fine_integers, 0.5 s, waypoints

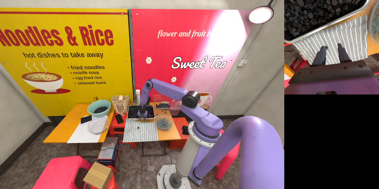R 510 -51 108, 3 -3 -100, -85 -53 -1, 40. Camera 40 474 906, 56 -62 -55, -74 -67 0
51050,-5084,10753,27362,-15211,606,3990

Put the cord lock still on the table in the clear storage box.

52145,130,5120,27511,-15169,8,3990
